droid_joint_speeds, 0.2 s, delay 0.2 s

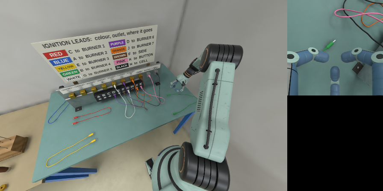R joints 41 47 80 31 65 -77, 466 -279 929, 11 44 -89, 93 27 25, 25, tips 0 -21 132, 18 10 132, -18 10 132. Torso joints 301. Base. Camera 40 181 1547, 57 -24 -78, -38 -92 0

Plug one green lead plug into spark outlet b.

[0.00, 0.24, -0.20, -0.01, 0.03, 0.00, 0.82, 0.000, 0.000, 0.000, 0.000, 0.000, 0.000, 0.000, 0.000, 0.000, 0.000, 0.000, 0.000, 0.00]
